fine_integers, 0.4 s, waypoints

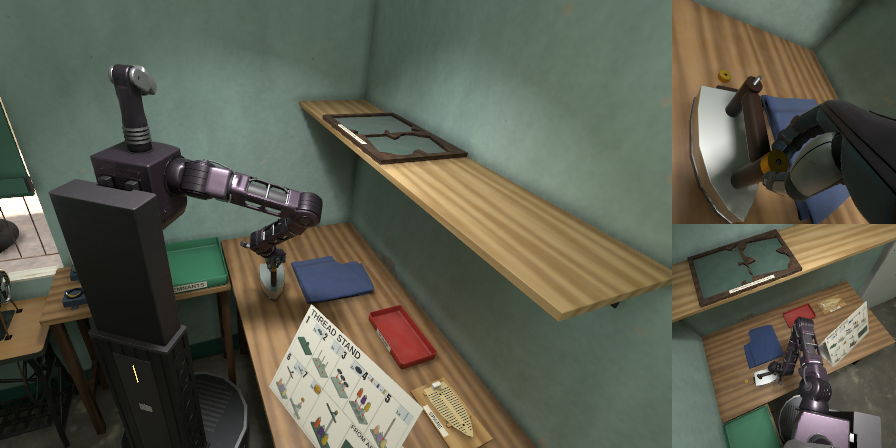R 299 -288 140, 0 0 -100, 96 -26 0, 19, tips 13 23 104, 20 55 105, 5 55 105, -9 34 55, -18 32 49. Base. Camera -794 -709 1048, 84 15 -51, 22 -97 8
29876,-28847,13987,-24938,-19056,22,1936,1274,2315,10448,1966,5499,10505,540,5522,10496,-851,3394,5460,-1817,3244,4924,0,0,0

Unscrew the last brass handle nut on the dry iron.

29865,-28795,13994,-21614,-22745,29,436,1374,3615,10048,1866,4699,10305,540,4822,10196,-845,3360,5144,-1678,3346,4616,-13,-29,-4
